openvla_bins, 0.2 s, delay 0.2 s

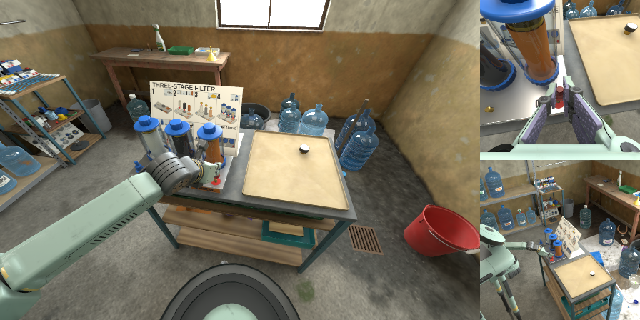R -89 29 604, 24 0 97, 94 23 -23, 10. Camera 556, 0 -71 -70

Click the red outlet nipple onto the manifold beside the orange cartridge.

128 128 128 128 128 128 14
